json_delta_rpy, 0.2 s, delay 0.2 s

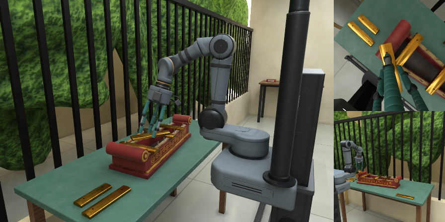R 469 95 200, 19 28 -94, 98 -14 16, 52. Base. Camera -95 873 526, 50 -83 -24, -86 -51 -1

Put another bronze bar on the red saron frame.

{"arm": {"position": {"x": 16.2, "y": -44.4, "z": -1.9}, "rotation": {"roll": -0.3, "pitch": -0.2, "yaw": -7.7}, "grip": 0.31}}
